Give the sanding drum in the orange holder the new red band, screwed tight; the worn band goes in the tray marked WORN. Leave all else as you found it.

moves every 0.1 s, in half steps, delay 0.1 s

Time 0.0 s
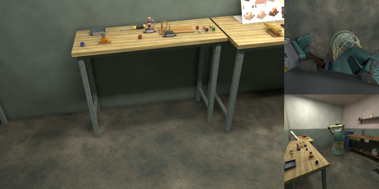C535 R637650419500600500590500543112e705608517

hold
B502500501
B506500505
B513500511
B520500517
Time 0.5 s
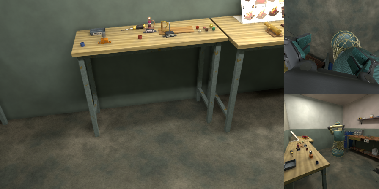C535 R637650419500600500590500544112e704608518

B527501522
B533501528
R499500499 B538501531
B544501535
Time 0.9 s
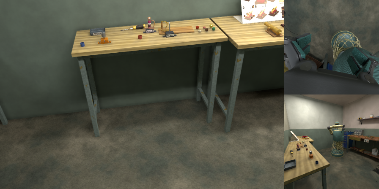C535 R630650422500600500587500550112e691608525

B550502541
B555502546
B559503548
B562503551
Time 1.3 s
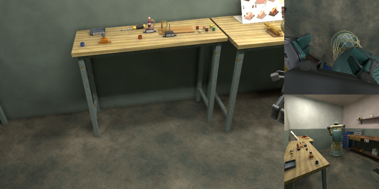C535 R617650427500600500580500560112e666608536

B566503553
B569503555
B571504558
B572504560
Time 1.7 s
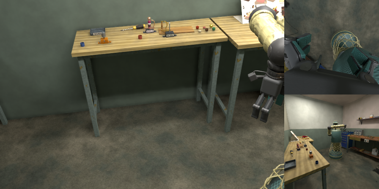C535 R600650431500600500569500573112e631608546

B573504559
B574504559
B574504560
B573504559
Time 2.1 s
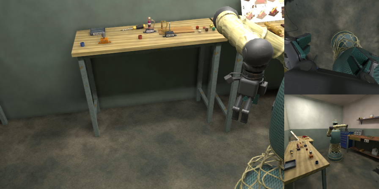C535 R581650432500600500554500584112e591608551

B571504558
R501500499 B568504556
B566504553
B563504550
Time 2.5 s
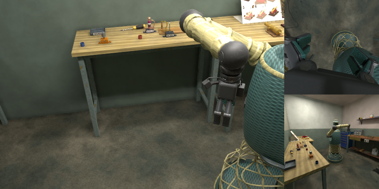C535 R562650429500600500539500592112e551608548

B559503546
B555503542
B550503540
B544502536
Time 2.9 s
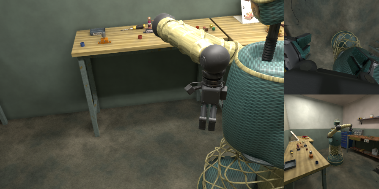C535 R548650424500600500525500597112e518608540

B539502530
R501498501 B533502526
B527501520
B520501513
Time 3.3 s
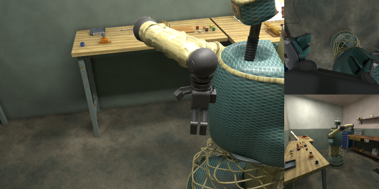C535 R539650420500600500516500599112e497608532

B513501509
B507501505
B504501500
R501500501 B508501494
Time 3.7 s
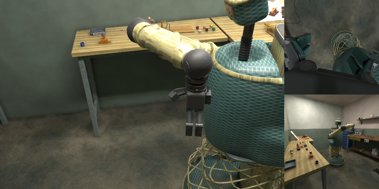C535 R535650419500600500514500599112e490608530

B516501486
B525500475
R496500501 B533500463
B541499455
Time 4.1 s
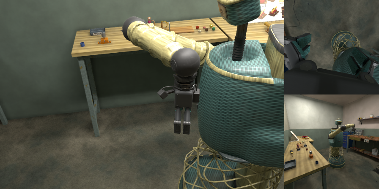C535 R524650424500600500518500598112e484608534

B548498447
R497500503 B554497442
B559496438
R499500501 B564495435
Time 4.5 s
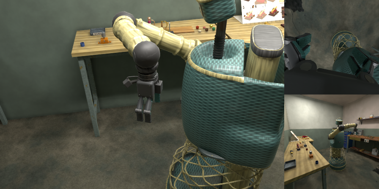C535 R494650442500600500532500595112e471608555

B568495433
B570495432
B571494431
B572494432
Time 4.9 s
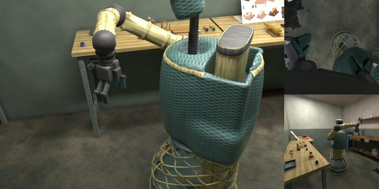C535 R456650473500600500550500587112e457608587

B571494435
B569495438
B566495441
B562495444
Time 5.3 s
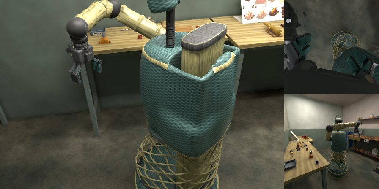C535 R425650511500600500566500575112e449609624

B557496449
B551497457
B544497462
B537497467
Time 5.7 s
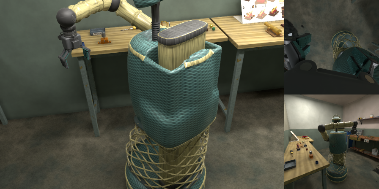C535 R406650545501600500577500564112e447609655

B529498475
B521498484
R501500493 B512498491
hold
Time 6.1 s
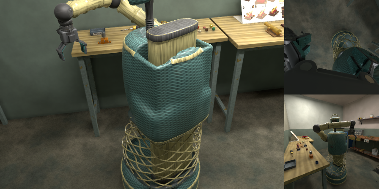C535 R399650563500600500581500558112e448609671

hold
hold
hold
hold
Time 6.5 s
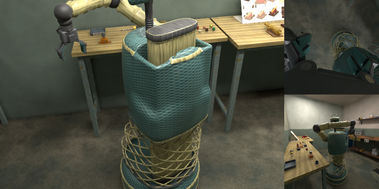C535 R399650562500600500581500558112e448608671

hold
hold
hold
R501500516500516500460e531458506 B500500500
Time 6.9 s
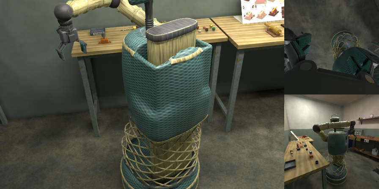C535 R399650563500600500581500558112e448608671

R503502534500532500460e552440516
R508502562500540503460
R508506588499540501469
R508508605500540500500
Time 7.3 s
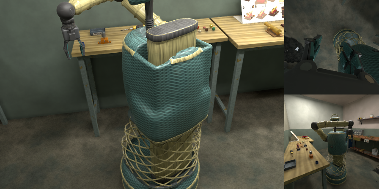C535 R400651572500600500593500538063e457600676

R510508610500540500500
R512508612500538500500
R510508613500538500500
R510508613501540499500
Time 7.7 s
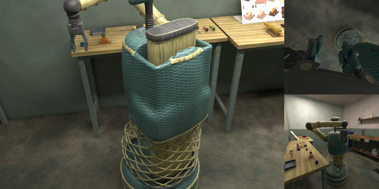C535 R402653596499600500600501510056e471601691

R509508612501540499500
R510510613501538499500
R510510613500538500500
R512508612500540500500
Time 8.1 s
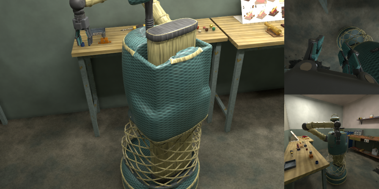C535 R404655620500600500598500480056e487602704

R510508610503540500500
R509508612503538500500
R509508612500538500500e563516533
R512508612500538500500e561518530
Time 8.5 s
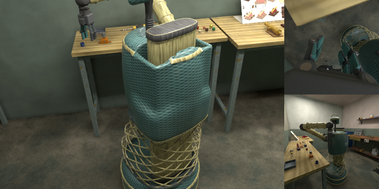C535 R406657645500600500588500452056e503604713

R510508613501540499500e558514524
R509508612503540500500e555512522
R509510612503538500500
R510510610500538500500
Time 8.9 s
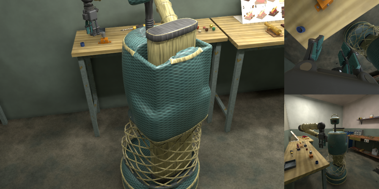C535 R408659669500600500570500429056e516608719

R509508606500540500500
R509506592503540500500
R505504574503538500500
R504504550501538501500
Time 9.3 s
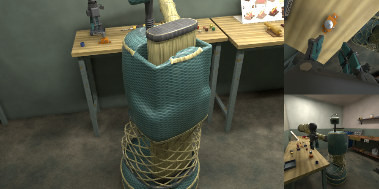C535 R409661691500600500546500411056e525610722

R501502530500542500500
R501500513501552499500
R500498503503566500500e503480489
R499498499501584501500
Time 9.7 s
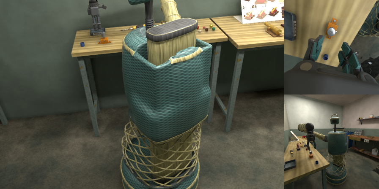C535 R410662697500600500512500401056e527608721

R500500500500600500500
R499498499500608500500
R500498497500610500500
R501498499499610501500
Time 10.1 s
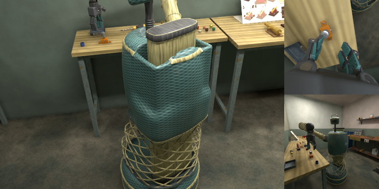C535 R410662696500600500441500419056e528601717

R500498500499612501500e503458472
R500498500500612500500
R500500500500610500500
R499498499500610500500
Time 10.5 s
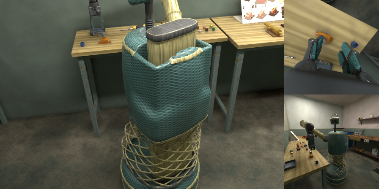C535 R410662696500600500401500489056e529591711

R500498500500612500500e495452460
R500498500500612500500
R500500500500610500500
R500498500500596500500
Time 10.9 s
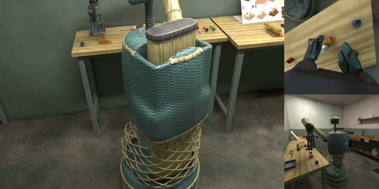C535 R410662697500600499425500566056e528580702

R499498499500578500500
R500498500500546500500
R500498500500518500500
hold
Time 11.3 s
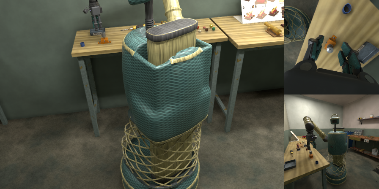C535 R410661696500600500464501593056e526572693

hold
hold
hold
R511508506500500500482
R523516511
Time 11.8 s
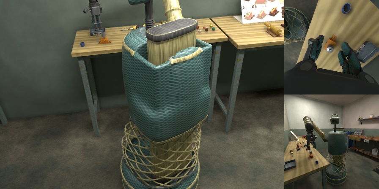C535 R410661697500600500464501593056e526572693

R534524517
R537530517e532512519
R525532512e521514516
R514530506e507510510
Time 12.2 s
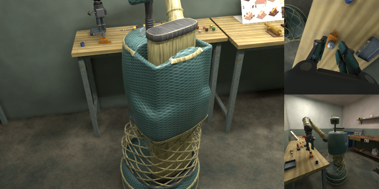C535 R417667700500600499464501593038e531574696

R503522500
R499512499
R500506500
hold
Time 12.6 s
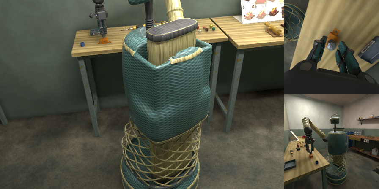C535 R418671701500600499464501593038e532575697

hold
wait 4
R500500497500500500477
hold
R499498499
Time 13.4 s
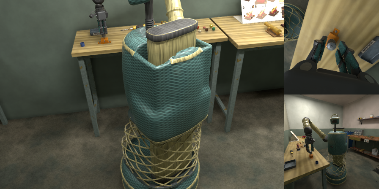C535 R418671701500600499464501593035e532575697

hold
hold
hold
hold
R499500499500480500500
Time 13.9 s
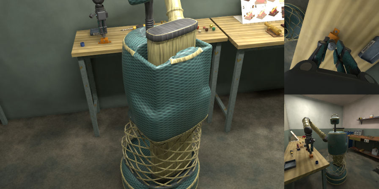C535 R418671701500600500464500593024e532575697

R499500499500458500500
R499500499500442500500
R500502500500430500500
R499502499500410500500
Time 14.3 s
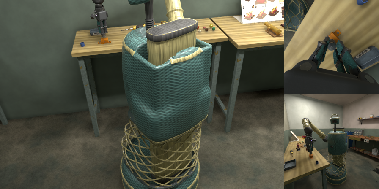C535 R418671701501600500439500579024e533578700

R499502499500394500500
R499502499499386501500e514560551
R499504499497384500500
R500504500499386499500
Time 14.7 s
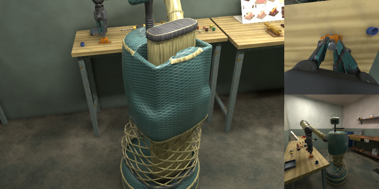C535 R418671701501600500401500514024e535587709

R500504497500386500500
R500504497500386500500
R500504497499386499500e503554534
R500504497499390499500
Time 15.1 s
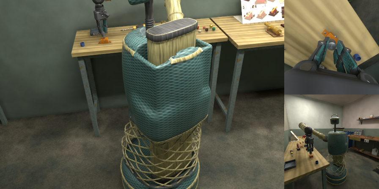C535 R418671701500600501423500436024e536598716

R500504497500392500500
R500506497500392500500
R500506497501392499500
R500506497501392499500e496544521
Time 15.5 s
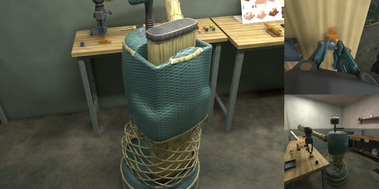C535 R418671701500600500493500400024e536607722

R500506497501392499500
R501506499501392499500
R501506499501392499500
R500506497501392499500
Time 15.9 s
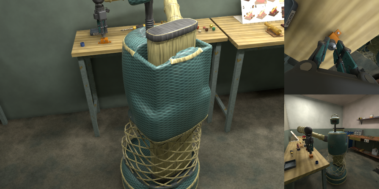C535 R418671701500600500566500425024e536615726

R500506497501394499500e494540517
R500506497501394501500
R500506497501392501500
R500506497501392499500
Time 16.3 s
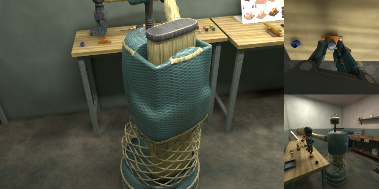C535 R418671701500600500600500494023e535623729

R500506497500392500500
R500508497501392501500e496540513
R501508499501392501500
R501508499500392500500
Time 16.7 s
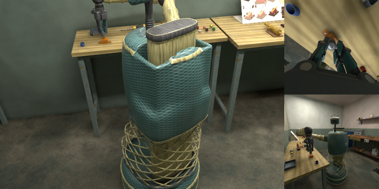C535 R418671701500600500574500567023e533629731

R500508497500392500500
R500508497500396500500
R500508497500410500500e496528507
R500508497500430500500e496528507
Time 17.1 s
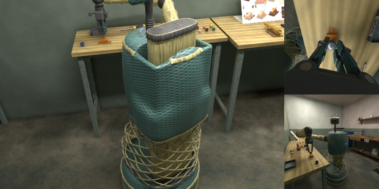C535 R418671701500600500506500600023e532634732

R501508499500462500500
hold
R501508499500498500500
hold
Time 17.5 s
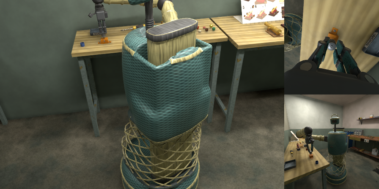C535 R418670701500600500482500598023e531637733

R500508497500500500510
hold
hold
hold
R500498500500508500500
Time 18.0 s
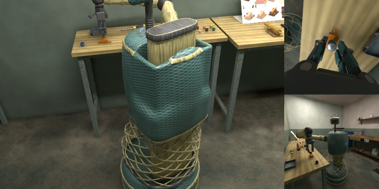C535 R418672701500600500482500598034e531637733

R500500500500536500500
R500500500500568500500
R500498500500590500500
R500498500500600500500
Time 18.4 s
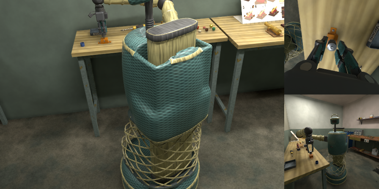C535 R418672701500600500508500600034e532635732

R500500500500604500500e509478494
R499500499500606503500
R500500500500608500500
R500496500500608500500
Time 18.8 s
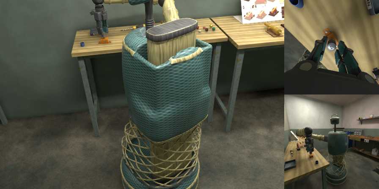C535 R418672701500600500575500566034e533630731

R499498499500606500500e506474492
R499500499500606500500
R500500500500606500500
R500498500500606500500
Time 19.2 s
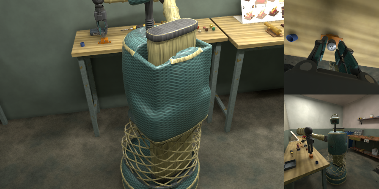C535 R418672701500600500600500492034e534623729

R501498499499606501500e507474490
R500500500500606503500
R500500500500606500500
R499498499500606500500
